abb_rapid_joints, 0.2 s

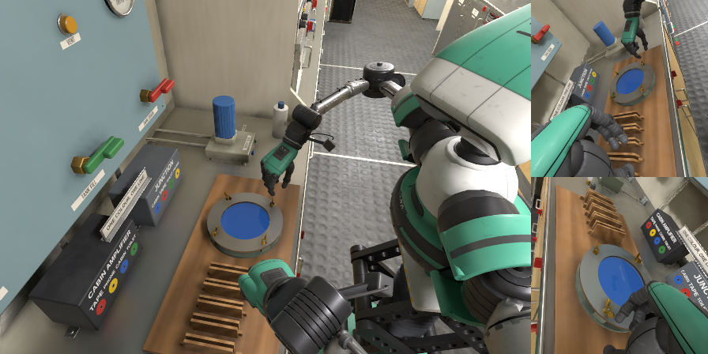R joints 70 78 -71 133 78 -52 6, 396 -162 78, 0 -1 -100, 65 76 -1, 19, tips 15 22 124, 16 68 125, 6 43 74, -10 40 66, -21 39 59. L joints 83 93 -58 127 119 -71 -27, 364 254 220, 0 0 -100, -46 89 0, 25, tips 15 -27 124, 23 -67 126, 6 -68 125, -10 -40 66, -22 -39 59. Torso joints 256. Base. Camera 366 493 722, 8 -73 -68, -99 -14 4
T_ROB_R: MoveAbsJ [70.3,77.7,-71.1,133.0,77.9,-52.4,6.0], vmax, fine, tool0;
T_ROB_R: g_MoveTo 19.0;
T_ROB_R: Set_thumb [14.7,21.6,123.8];
T_ROB_R: Set_index [15.7,67.9,124.9];
T_ROB_R: Set_middle [6.1,43.2,73.9];
T_ROB_R: Set_ring [-9.6,40.4,65.6];
T_ROB_R: Set_little [-21.0,39.3,59.4];
T_ROB_L: MoveAbsJ [83.2,93.0,-58.3,126.9,118.6,-71.2,-27.5], vmax, fine, tool0;
T_ROB_L: g_MoveTo 25.4;
T_ROB_L: Set_thumb [15.1,-26.9,123.9];
T_ROB_L: Set_index [23.2,-66.8,125.5];
T_ROB_L: Set_middle [6.2,-67.7,125.5];
T_ROB_L: Set_ring [-10.0,-39.9,65.7];
T_ROB_L: Set_little [-21.6,-39.0,59.3];
Set_torso [256.4];
Set_base [0.0,0.0,0.0];

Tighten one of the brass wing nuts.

T_ROB_R: MoveAbsJ [71.1,72.9,-70.2,126.0,83.8,-53.7,-3.0], vmax, fine, tool0;
T_ROB_R: g_MoveTo 20.9;
T_ROB_R: Set_thumb [14.8,20.7,123.8];
T_ROB_R: Set_index [15.2,71.8,125.5];
T_ROB_R: Set_middle [5.7,43.5,73.8];
T_ROB_R: Set_ring [-9.7,40.4,65.6];
T_ROB_R: Set_little [-20.7,39.3,59.4];
T_ROB_L: MoveAbsJ [83.1,92.9,-58.3,126.8,118.6,-71.2,-27.4], vmax, fine, tool0;
T_ROB_L: g_MoveTo 25.3;
T_ROB_L: Set_thumb [15.2,-26.8,123.9];
T_ROB_L: Set_index [23.6,-67.0,125.3];
T_ROB_L: Set_middle [6.2,-67.8,125.3];
T_ROB_L: Set_ring [-10.1,-40.8,65.1];
T_ROB_L: Set_little [-21.3,-39.0,59.4];
Set_base [0.2,0.0,0.0];
